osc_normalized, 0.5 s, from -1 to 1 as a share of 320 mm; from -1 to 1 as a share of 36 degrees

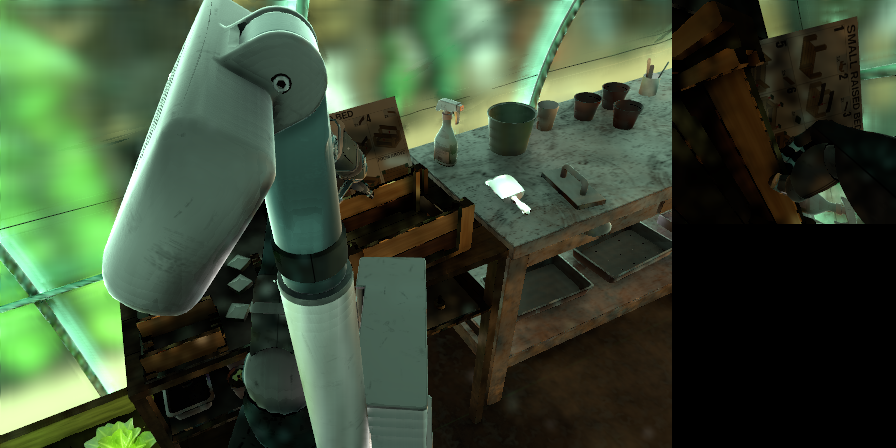R 1 -695 131, -48 -27 -84, 56 -83 -5, 7, tips 15 37 124, 24 59 125, 6 58 124. Base. Camera -129 412 908, 16 -77 -62, -99 -13 -10

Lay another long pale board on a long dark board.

[0.000, 0.000, 0.001, 0.000, 0.000, 0.000, 0.64, -0.008, -0.068, 0.018, 0.005, 0.049, 0.012, 0.003, 0.042, 0.012, 0.000, 0.000, 0.000]
